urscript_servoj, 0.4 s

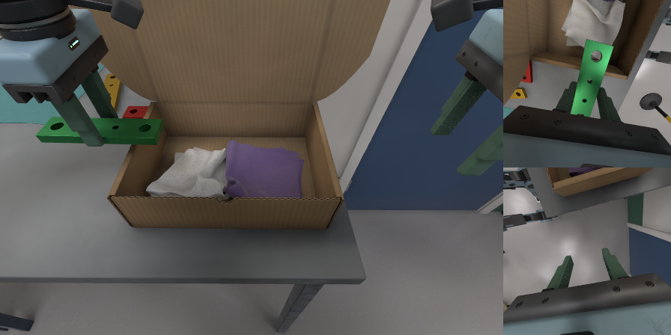R joints 143 53 -82 117 113 -105 -21, 423 -238 149, 0 0 -100, 100 -1 0, 54. L joints 149 44 -96 107 111 -96 -28, 477 203 133, 1 0 -100, -100 3 -1, 39. Torso joints 312. Base. Head 0 50. Camera 221 0 348, 64 0 -77, 0 -100 0
servoj([2.5020, 0.9303, -1.4349, 2.0497, 1.9636, -1.8300, -0.3734]) # right
rq_move(129) # right
servoj([2.6052, 0.7695, -1.6732, 1.8737, 1.9391, -1.6795, -0.4902]) # left
rq_move(166) # left
set_torso([0.312])
set_base([0.000, 0.000, 0.0000])
set_head([-0.0003, 0.8716])

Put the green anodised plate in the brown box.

servoj([2.5024, 0.9314, -1.4342, 2.0499, 1.9640, -1.8298, -0.3738]) # right
servoj([2.6011, 0.5227, -1.6620, 1.8013, 1.9733, -1.6160, -0.3230]) # left
rq_move(189) # left
